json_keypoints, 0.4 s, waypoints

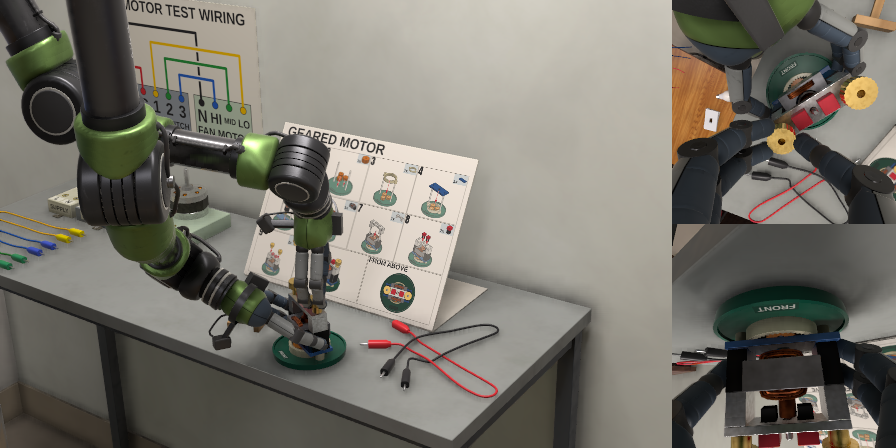R 433 -80 46, 79 -18 -59, 22 98 0, 83, tips 0 -51 145, 12 49 146, -12 50 146. L 434 -116 119, -2 -1 -100, 78 63 -2, 16, tips 0 17 145, 12 -16 146, -12 -16 146. Base. Camera -417 -1299 855, 55 73 -39, 79 -61 -4
{"right": {"points": [339.3, -58.1, 117.0, 422.2, -130.0, 46.1, 444.8, -29.1, 45.6], "thumb": [0.0, -51.1, 145.1], "index": [11.5, 49.4, 146.0], "middle": [-11.5, 49.5, 145.6]}, "left": {"points": [436.9, -114.5, 239.1, 448.2, -104.8, 118.7, 420.4, -127.2, 119.6], "thumb": [0.0, 16.8, 144.7], "index": [11.5, -16.3, 146.0], "middle": [-11.5, -15.9, 146.1]}, "base": [0.0, 0.0, 0.000]}

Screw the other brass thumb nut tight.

{"right": {"points": [338.9, -57.9, 117.1, 423.5, -122.5, 46.2, 443.0, -36.2, 46.0], "thumb": [0.0, -20.3, 142.0], "index": [11.5, 24.6, 144.4], "middle": [-11.5, 24.2, 143.3]}, "left": {"points": [435.6, -117.0, 239.6, 444.3, -121.2, 119.5, 424.6, -113.7, 119.7], "thumb": [0.0, 6.6, 140.3], "index": [11.5, -8.5, 143.4], "middle": [-11.5, -8.4, 143.6]}}
